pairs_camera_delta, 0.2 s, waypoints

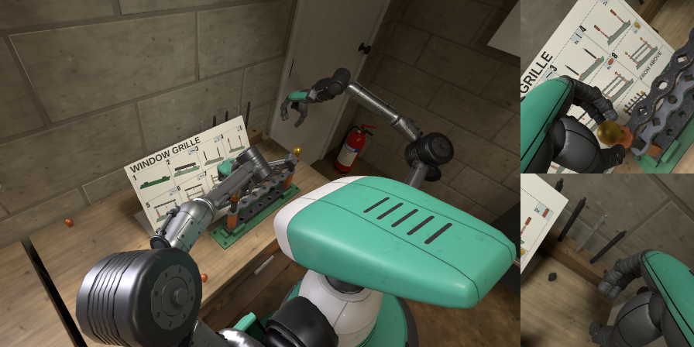R 109 -186 962, -17 68 71, -71 -59 39, 35, tips 15 22 124, 24 72 125, 6 72 125, -10 40 66, -21 39 59. L -64 43 771, -13 70 71, 37 70 -61, 29, tips 16 -25 124, 24 -69 125, 6 -69 126, -10 -41 59, -22 -41 53. Base. Camera 815, 15 -69 -71

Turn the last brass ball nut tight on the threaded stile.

R: position x=-1 y=+0 z=+0 thumb thumb_x=-1 thumb_y=+0 thumb_z=+0 index index_x=+0 index_y=+0 index_z=+0 middle middle_x=+0 middle_y=+0 middle_z=+0 ring ring_x=+0 ring_y=+0 ring_z=+0 little little_x=+0 little_y=+0 little_z=+0 | L: position x=-3 y=-1 z=+1 rotation rx=+3.7 ry=-19.9 rz=-19.5 grip=+1 thumb thumb_x=-1 thumb_y=+1 thumb_z=+0 index index_x=+0 index_y=+0 index_z=+0 middle middle_x=+0 middle_y=+1 middle_z=+0 ring ring_x=+0 ring_y=+0 ring_z=+2 little little_x=+0 little_y=+0 little_z=+2 | base forward=+0 left=+0 turn_left=+0.0
